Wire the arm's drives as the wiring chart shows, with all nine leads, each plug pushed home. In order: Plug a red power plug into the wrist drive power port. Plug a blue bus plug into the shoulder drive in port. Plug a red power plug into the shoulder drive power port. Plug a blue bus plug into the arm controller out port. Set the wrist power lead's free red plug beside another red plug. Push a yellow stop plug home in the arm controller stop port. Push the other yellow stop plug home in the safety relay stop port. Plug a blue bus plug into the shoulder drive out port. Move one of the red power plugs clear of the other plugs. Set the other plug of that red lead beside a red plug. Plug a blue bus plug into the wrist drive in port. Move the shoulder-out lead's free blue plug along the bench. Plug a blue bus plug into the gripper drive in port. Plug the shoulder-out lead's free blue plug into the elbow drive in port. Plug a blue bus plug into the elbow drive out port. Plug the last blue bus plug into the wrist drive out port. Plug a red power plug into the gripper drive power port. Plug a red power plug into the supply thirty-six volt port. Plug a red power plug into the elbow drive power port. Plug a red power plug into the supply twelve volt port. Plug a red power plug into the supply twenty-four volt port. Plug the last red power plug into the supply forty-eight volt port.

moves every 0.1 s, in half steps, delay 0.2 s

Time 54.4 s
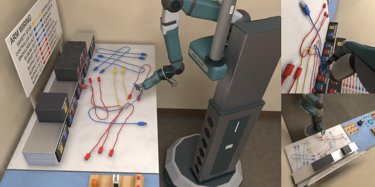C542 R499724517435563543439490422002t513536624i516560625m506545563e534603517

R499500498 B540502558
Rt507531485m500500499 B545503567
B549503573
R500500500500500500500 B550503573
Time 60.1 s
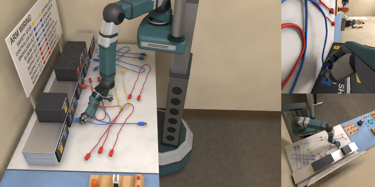C542 R423744475427568494503494400002t515536623i516560625m506545562e470621521

hold
hold
R503502503498498506500
R505504504495496512500
R503506503494496513500
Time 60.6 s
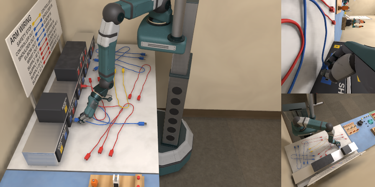C542 R423744475427568494502494400002t515536624i516560625m506545562e470621521

R502504501495498512500
R500504503496498507500
hold
hold
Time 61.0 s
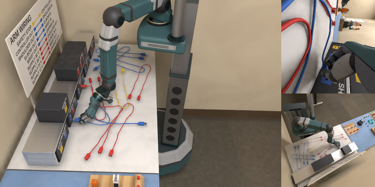C542 R423745475421561490505491401002t515536624i516560625m506545562e470625520

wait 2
R496500499
R494500498
R493500499500500500500
R493500499
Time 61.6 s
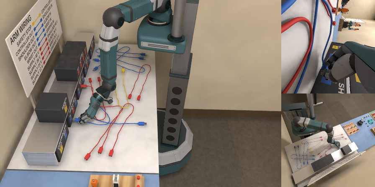C542 R423745475421560490505490401002t515536624i516560625m506545562e470626520

R493498502500502500500
R493498502
R494500500
R497504500
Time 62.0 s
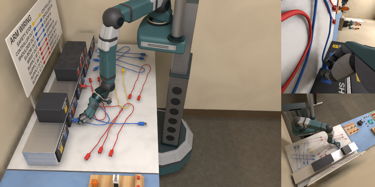C542 R421745475421560490505490401002t515536624i516560625m506545562e469626521

R497500500
R496494499
R497492500
R496492502
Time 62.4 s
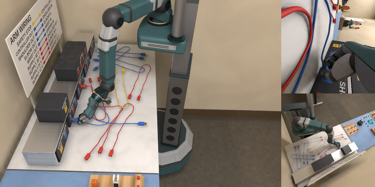C542 R421745475421560491504491401002t515536624i516560625m506545562e469626521

R496492502
R496492502
R496492502
R495494503
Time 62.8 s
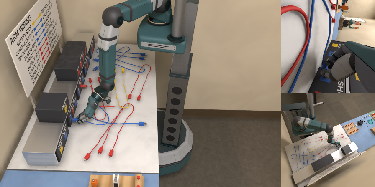C542 R420744475421560491504491401002t515536624i517560625m506545562e469625521

Rt504530486
R496496502
hold
hold
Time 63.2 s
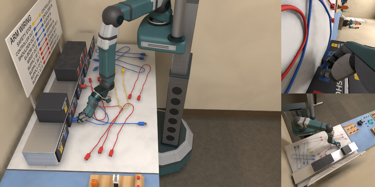C542 R420743475421560491504491401002t515535624i517560625m506545562e469624521

R492496504
R487496503502502501500
R483496504
R483498504
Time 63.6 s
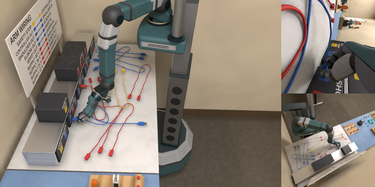C542 R420743475421560491504491401002t515536624i517560625m506545562e469624521

R482496506
R479498506499502502500
R475498505499504502500
R478500505
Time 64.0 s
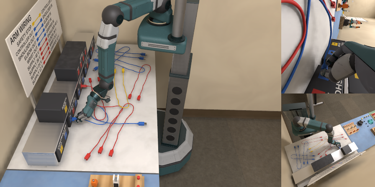C542 R419743476421560492504492400002t516536624i517560625m506545562e469624522

Rt502526488
hold
R487500503
R492500501t502528487
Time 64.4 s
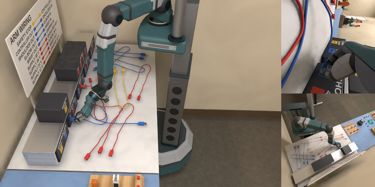C542 R417743476420560493503492400000t517538623i517559625m506545562e468624522

R494500500499500502500
R496500502
R496500502
R496500499500500500500
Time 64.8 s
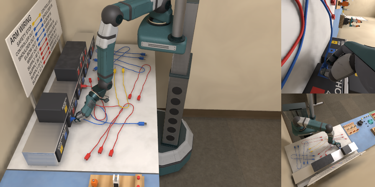C542 R417743476420560493503491400000t517537623i517560625m506545562e468624522

hold
hold
R500500500500500500500
hold
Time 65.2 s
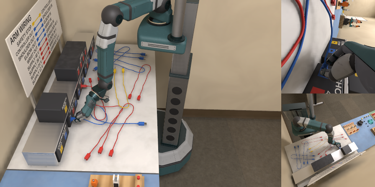C542 R417743476420560492503492400001t517537624i516560625m506545562e468624522

hold
hold
R500500500
hold
hold
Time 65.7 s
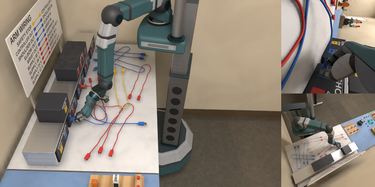C542 R417743476420560492503492400001t516536624i516560625m506545562e468624522

hold
Rt503529486i505470486
Rt501515495i502485495
Rt500499500i500501500
Rt500497500i500502500
Rt500496500i500504500
Rt500490500i500508500m500499503
R499500502t499489500i499508500m500499504
Rt499493500i499504500m500498508
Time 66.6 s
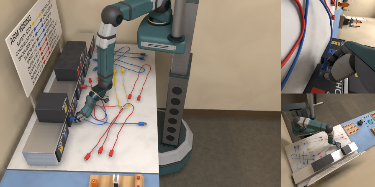C542 R417743475420560492503492400006t516533624i516563626m506545562e468624522

Rm500499507
R517494501500498500500m500500506
R544484500500494500500m500500502
R565464500495494493500m500500502
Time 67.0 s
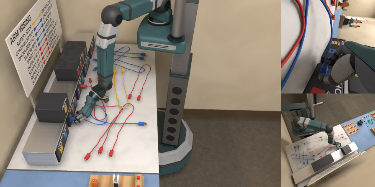C542 R417743476420560492503492400018t515524624i515570626m506543570e468624522

R572446501490500484500m500500502
R570446504482508472500
R564462504477516459500
R560474506475522453500m500501501
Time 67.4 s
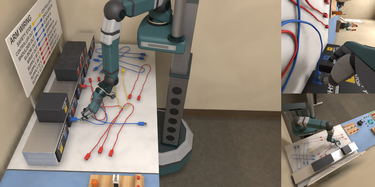C542 R429736476424564488505488401018t515524624i515570626m506543573e473615520

R560478506474524450500
R559480508476526451500
R559480508476526451500
R560480509476526451500
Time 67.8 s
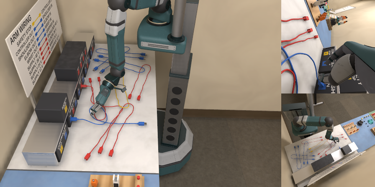C542 R444730477446583485484472405018t515524624i515570626m506543574e478604520

R560482509477528452500
R557484506479526454500
R555486507482526456500
R537488505489518470500
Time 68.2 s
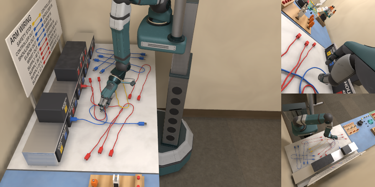C542 R457726479475594477455468417018t515524624i515570626m506544574e482597520

R517494501495508488500
hold
R500502500500500500500
R503500500
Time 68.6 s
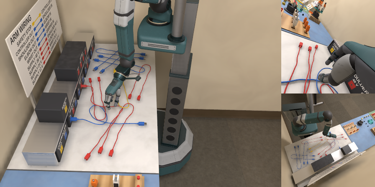C542 R466724480493595470438472426018t515524624i515570626m506544574e485594520

B499500496
R500500500 B498500488
B495500477
R499500502 B492500466
